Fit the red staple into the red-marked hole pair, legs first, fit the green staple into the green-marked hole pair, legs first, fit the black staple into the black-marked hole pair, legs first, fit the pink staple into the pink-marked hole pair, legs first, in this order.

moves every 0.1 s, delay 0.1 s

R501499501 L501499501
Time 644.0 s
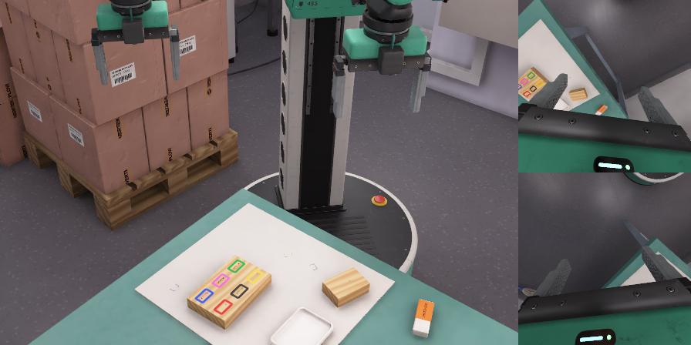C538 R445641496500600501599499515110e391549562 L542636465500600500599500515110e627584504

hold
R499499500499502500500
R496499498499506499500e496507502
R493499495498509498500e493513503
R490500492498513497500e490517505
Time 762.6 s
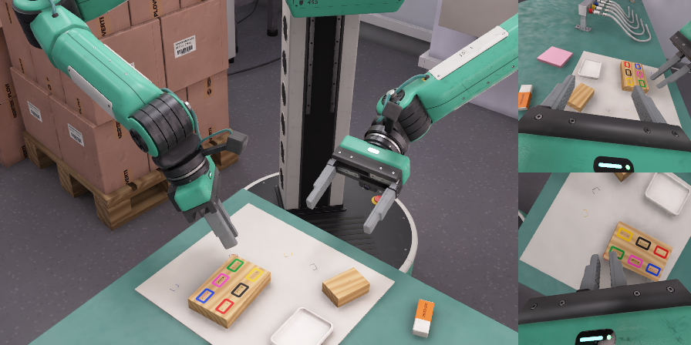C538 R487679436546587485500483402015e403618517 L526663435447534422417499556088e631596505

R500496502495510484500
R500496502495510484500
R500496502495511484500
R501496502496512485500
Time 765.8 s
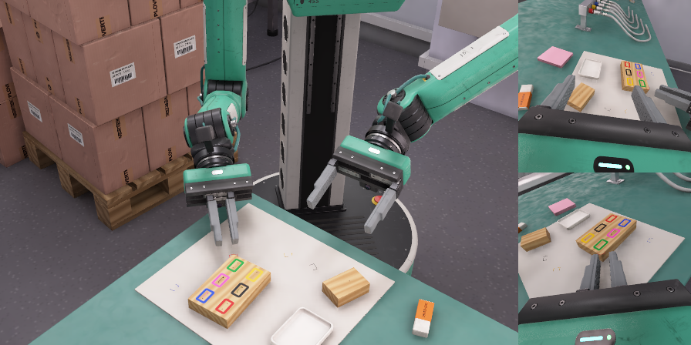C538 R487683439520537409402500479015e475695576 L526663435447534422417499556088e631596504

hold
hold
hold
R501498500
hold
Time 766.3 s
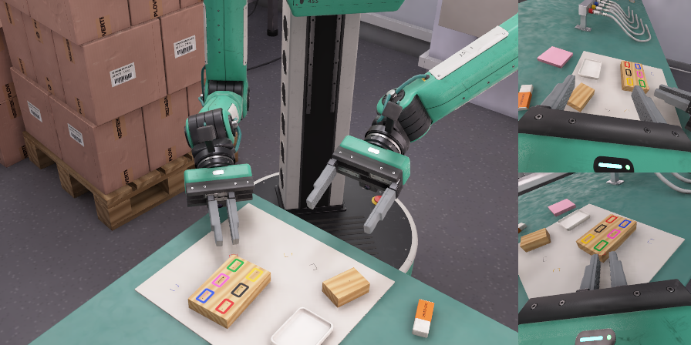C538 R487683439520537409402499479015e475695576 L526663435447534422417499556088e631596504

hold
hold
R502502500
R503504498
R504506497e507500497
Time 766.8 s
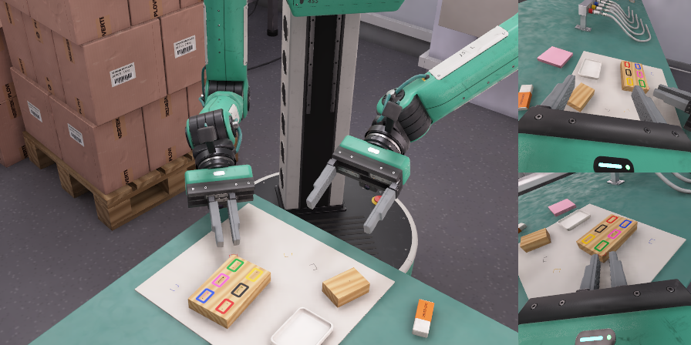C538 R487683439520537409402499479015e476695575 L526663435447534422417499556088e631596504

R503505497500500499500e509500497
R503505497
R503504497
R502502498
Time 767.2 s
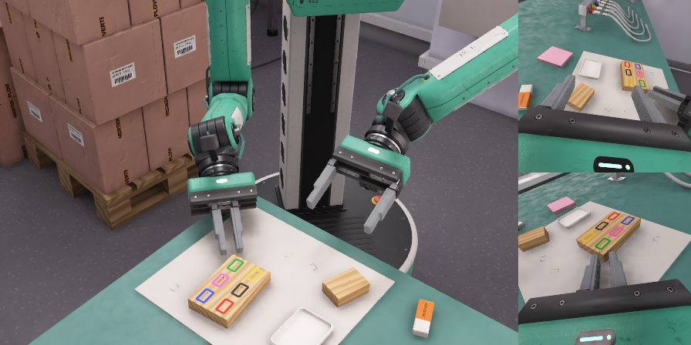C538 R489686437520537409402500479015e478695575 L526663435447534422417499556088e631596504

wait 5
R500499501
hold
hold
R500500500
R500501499
R500500498
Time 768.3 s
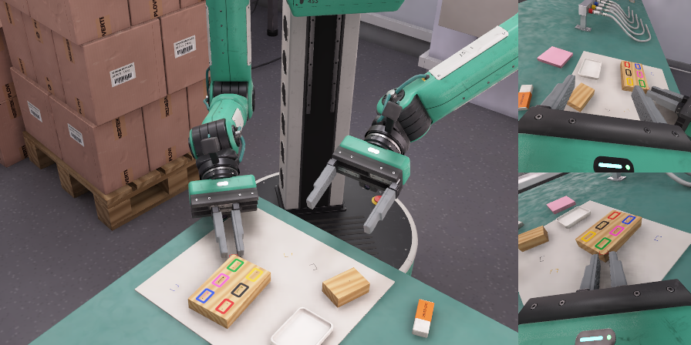C538 R489686436520537409402500479015e479695574 L526663435447534422417499556088e631596504

R501500499
hold
hold
hold
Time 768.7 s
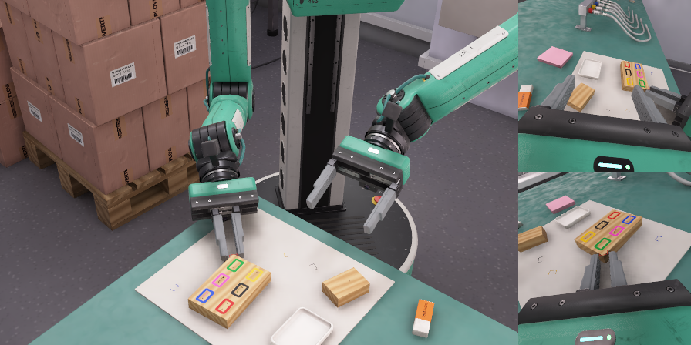C538 R489687436520537409402500479015e479695574 L526663435447534422417499556088e631596504

R500499500
hold
R500498500
hold
hold
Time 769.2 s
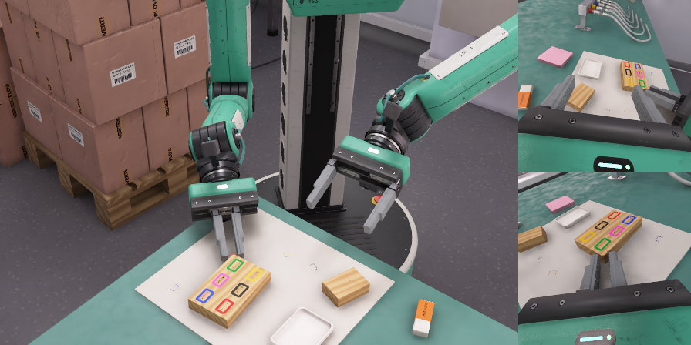C538 R489687435520537409402500479015e479695574 L526663435447534422417499556088e631596504

hold
hold
R501499501
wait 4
R500499501500500500495
hold
hold
hold
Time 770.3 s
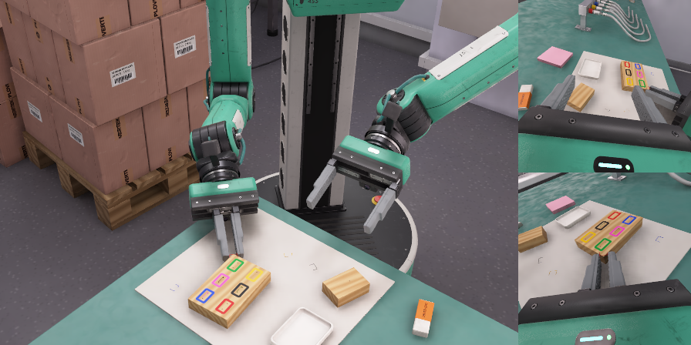C538 R489687435520537409402500479013e479695574 L526663435447534422417499556088e631596504

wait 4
R500497501e505500497
R500494501e505500496
R500490499501498501500e497499491
R500488497503495501500e486498486
R499487494505489502500e469496477
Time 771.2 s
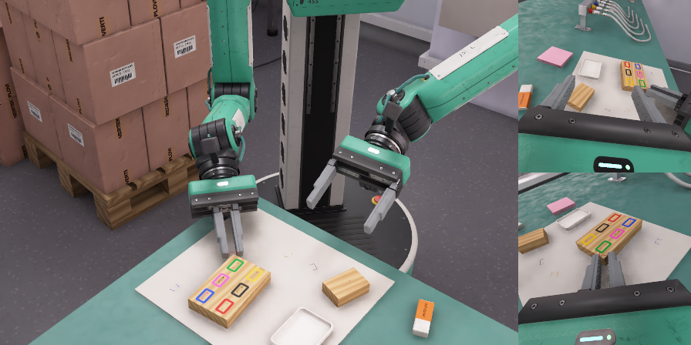C538 R489685435521538410403500478013e479695572 L526663435447534422417499556088e631596504

R499487491507485502500
R498488490508483503500
R498489490509483504500
R499493491512486506500
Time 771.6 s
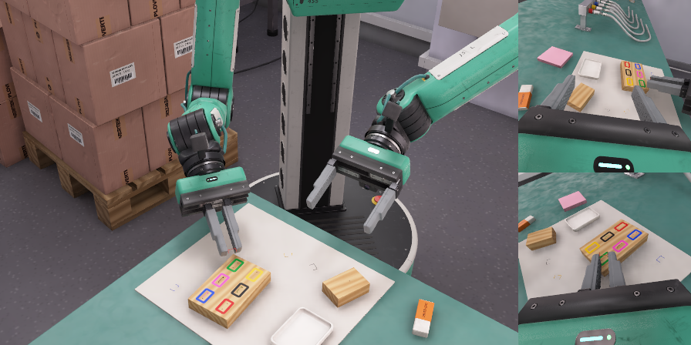C538 R488680431535546419408499460013e465692561 L526663435447534422417499556088e631596504

R500496491514489509500
R500498491514491511500
R500499491514492511500
R500499492515492511500e491479460
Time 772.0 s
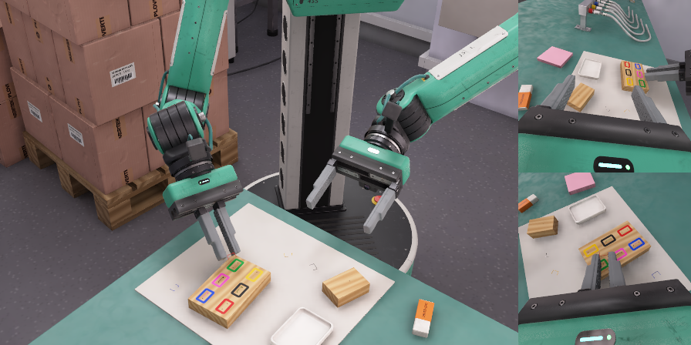C538 R488679427541564436417497444013e454685545 L526663435447534422417499556088e631596504

R499498492515491511500e493477459
R498497493515491511500e495475461
R498496493514492511500e494473462
R499496492514492510500e488468463
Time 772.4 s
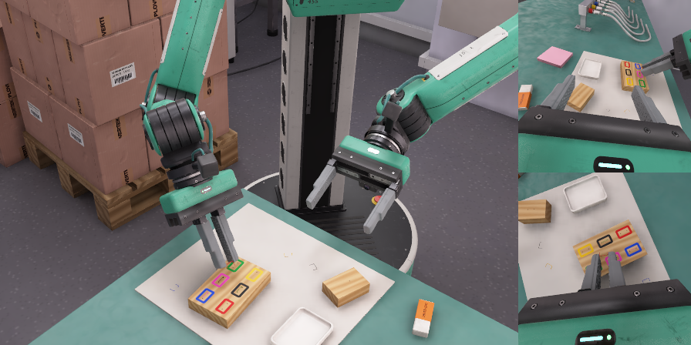C538 R487679423536582456425497434013e450676529 L526663435447534422417499556088e631596504

R499497492514492511500e482463463
R499498492514493512500e483459464
R499500493513494513500e489460466
R500500492513495514500e495458466
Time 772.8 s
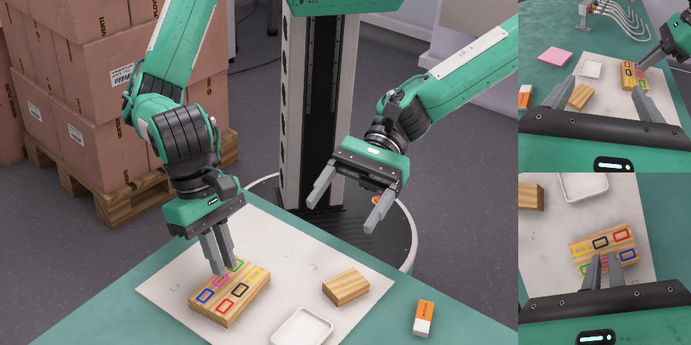C538 R487679420524594477433499425013e444662514 L526663435447534422417500556088e631596504

R500501492512496514500e502459467
R499500492512496515500e509461469
R499501493512496515500e518465470
R500500492512496515500e525465471
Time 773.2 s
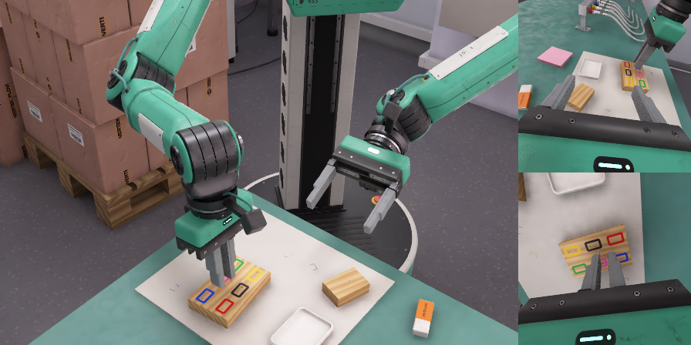C538 R486680416504600495439499421013e444645501 L526663435447534422417500556088e631596504

R500500491512495515500e530464472
R500499492512495515500e536465474
R500499492511496514500
R500498494509497512500
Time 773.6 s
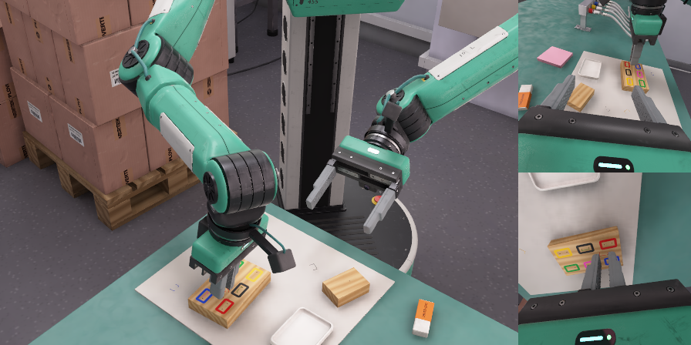C538 R485680412484598510444500417013e456631490 L526663435447534422417499556088e631596504

R500499496507498509500
hold
R500498501501499502500
hold
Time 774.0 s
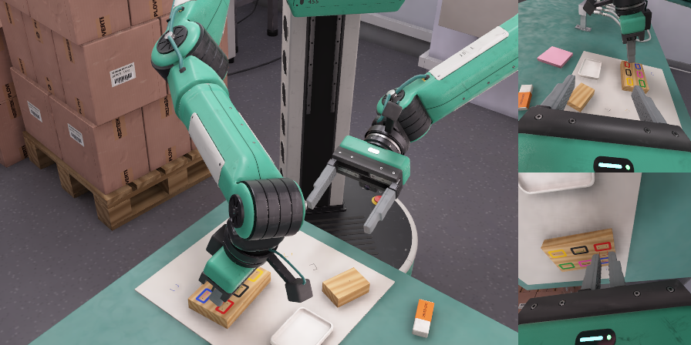C538 R485680409469592521447501415013e469624485 L526663435447534422417499556088e631596504

hold
R501499502
hold
R501499503
hold
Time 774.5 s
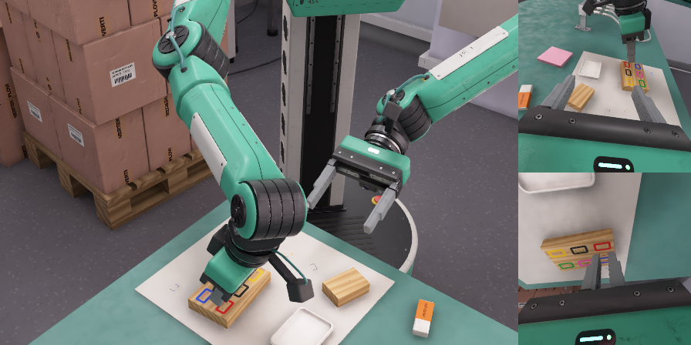C538 R485680409468592521447501415013e469624485 L526663435447534422417499556088e631596504

R501499503
hold
hold
hold
R500501502500500501500
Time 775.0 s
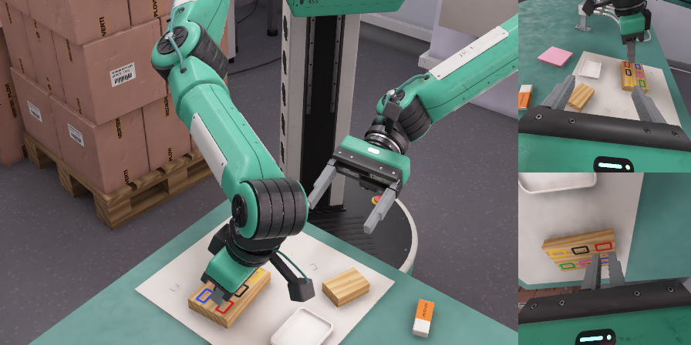C538 R485680409468592521447501415013e469624486 L526663435447534422417499556088e631596504

R499503503500501503500
R499503503
R500503502500500501500
hold
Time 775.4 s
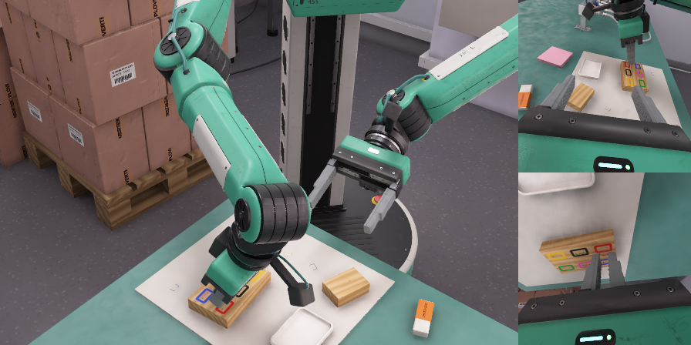C538 R485682410465591521447499416013e470624486 L526663435447534422417499556088e631596504

R501500502
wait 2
R500499502
R500500502
R501501502
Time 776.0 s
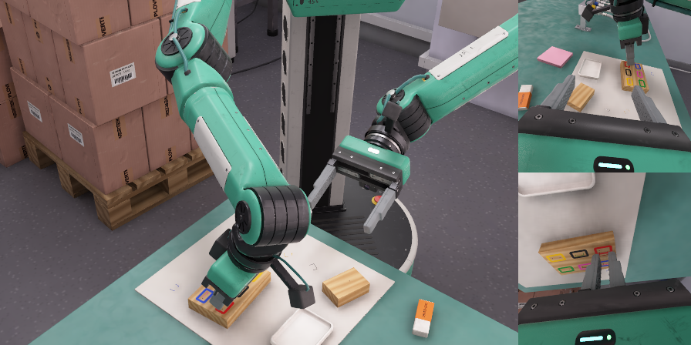C538 R485682410465591521447500415013e470624486 L526663435447534422417499556088e631596504

hold
R501500502
R500500502
R500500502
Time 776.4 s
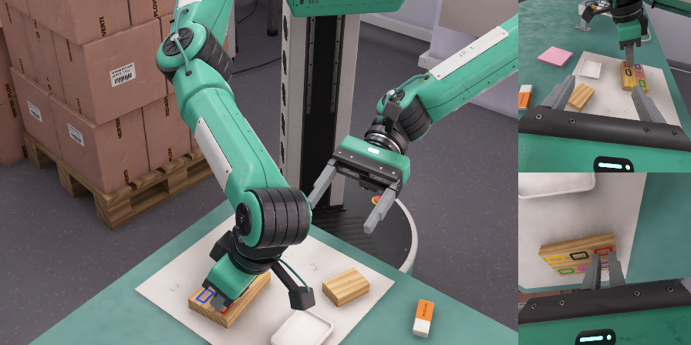C538 R485683410465591521447500415013e471625486 L526663435447534422417499556088e631596504

R500500502
hold
R501500503
hold
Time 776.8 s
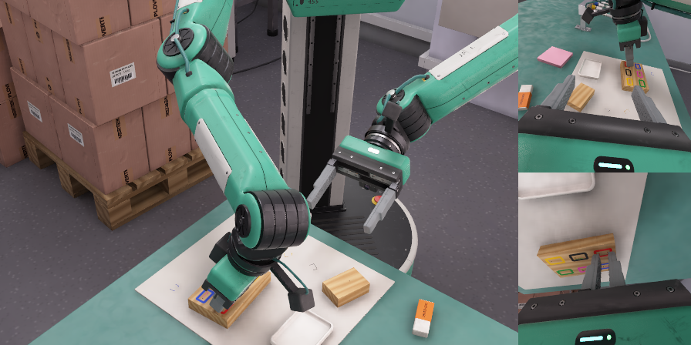C538 R485684410465591521447500415013e471625486 L526663435447534422417499556088e631596504

R500499502
hold
hold
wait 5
R500498502500500500503
